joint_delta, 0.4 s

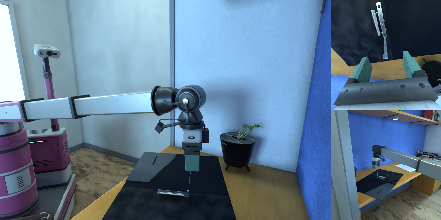R joints -49 97 327 326 1 -95 -17, 720 902 879, 1 4 -100, -91 41 0, 75. Camera 1153 706 1128, -95 25 -20, 26 97 -1

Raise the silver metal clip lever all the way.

R518528445445546613486518
